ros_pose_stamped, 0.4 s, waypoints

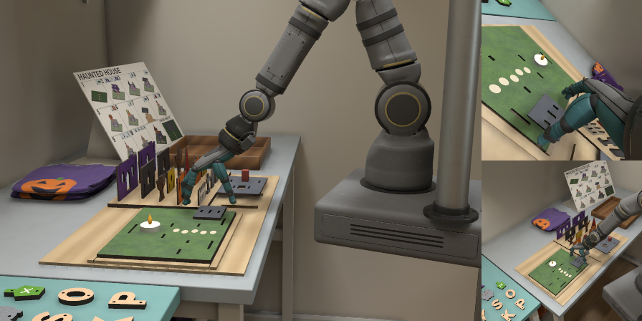R 408 157 50, -7 6 -100, 96 29 -5, 81, tips 13 -10 103, 17 88 105, 3 86 105. Base. Camera -160 1185 415, 42 -88 -23, -90 -43 -1
pose: {position: {x: 0.4084, y: 0.1565, z: 0.0500}, orientation: {x: -0.595, y: -0.803, z: -0.004, w: 0.043}}
gripper: {position: 0.0806}
thumb: {thumb_x: 0.0133, thumb_y: -0.0098, thumb_z: 0.1035}
index: {index_x: 0.0174, index_y: 0.0881, index_z: 0.1046}
middle: {middle_x: 0.0034, middle_y: 0.0861, middle_z: 0.1054}
base: {forward: 0.0000, left: 0.0000, turn_left: 0.000}

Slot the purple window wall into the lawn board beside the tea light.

pose: {position: {x: 0.4086, y: 0.1564, z: 0.0537}, orientation: {x: -0.595, y: -0.803, z: -0.004, w: 0.043}}
gripper: {position: 0.0774}
thumb: {thumb_x: 0.0129, thumb_y: -0.0010, thumb_z: 0.1044}
index: {index_x: 0.0175, index_y: 0.0822, index_z: 0.1055}
middle: {middle_x: 0.0034, middle_y: 0.0835, middle_z: 0.1051}
base: {forward: 0.0002, left: 0.0000, turn_left: 0.000}
